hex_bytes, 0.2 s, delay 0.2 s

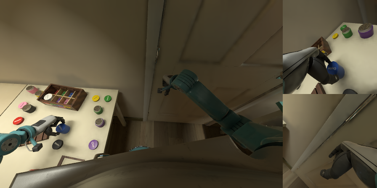R 137 477 341, 0 100 1, -6 -1 100, 33, tips 16 14 124, 15 79 125, 6 44 74. L -446 564 143, -1 100 0, -7 0 -100, 28, tips 15 -17 124, 15 -75 125, 6 -44 70. Base. Head -9 57. Camera 619, 0 84 54, 100 0 0

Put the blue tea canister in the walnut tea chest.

800800800800800800A8F8008008008008008008008008007B86E8655802800702DE380080080080180E8018008007E6800800800800800
